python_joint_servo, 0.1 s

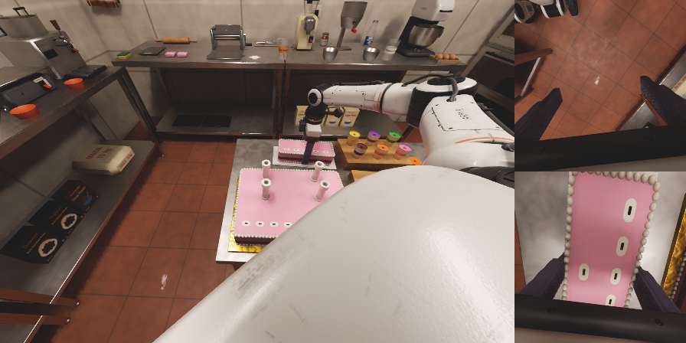R joints 79 72 -99 68 94 -71 -48, 444 -570 37, 0 0 -100, -70 71 0, 88. L joints 121 73 -92 113 109 -112 43, 360 360 327, 0 1 -100, 0 100 1, 128. Torso joints 391. Base. Head -39 48. Camera 131 -50 558, 52 -42 -75, -63 -78 0
right.servo_j([1.382, 1.257, -1.724, 1.194, 1.642, -1.239, -0.846])
right.gripper.move(0.088)
left.servo_j([2.103, 1.280, -1.606, 1.967, 1.902, -1.948, 0.746])
left.gripper.move(0.128)
torso.move(0.391)
base.move(0.000, 0.000, 0.000)
head.move(-0.682, 0.842)

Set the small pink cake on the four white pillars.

right.servo_j([1.440, 1.277, -1.742, 1.227, 1.636, -1.277, -0.832])
right.gripper.move(0.084)
left.servo_j([2.103, 1.286, -1.606, 1.969, 1.901, -1.948, 0.743])
